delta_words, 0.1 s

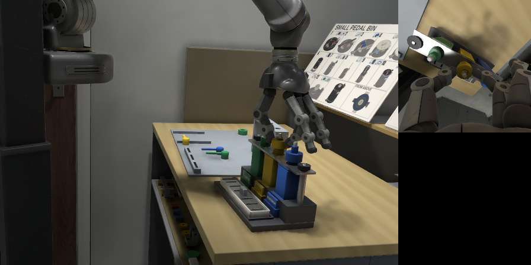R 208 241 978, 4 100 -4, 69 -6 -72, 32, tips 0 -29 176, 30 104 172, 0 26 178, -30 103 172. Base. Camera 1234, 2 24 97, 100 -6 0

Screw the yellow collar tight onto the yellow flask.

R down 1 away 1 cw 9 close 15t500505499i500495503m500491498r500494503 B500500500
